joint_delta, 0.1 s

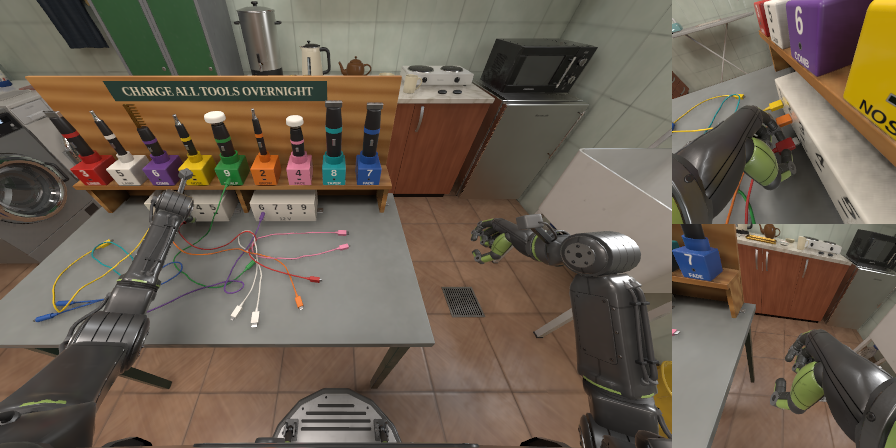R joints 5 36 20 121 50 -84 32, 449 -338 113, 17 42 -89, 96 -28 5, 17, tips 17 25 107, 17 69 107, 6 44 74, -10 40 66, -21 39 60. L joints 38 32 -14 70 -4 -78 95, 619 495 31, 44 1 -90, -6 -100 -4, 6, tips 19 -32 107, 18 -60 109, 6 -46 62, -10 -43 55, -22 -42 50. Torso joints 386. Base. Head 0 46. Camera 104 0 556, 69 0 -72, 0 -100 0

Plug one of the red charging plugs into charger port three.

R499500501501500500500501t500500500i500500500m500500499r500500500l500500499 L487506505520505491499494t501488493i503513493m500500499r500499499l500499499 E499500
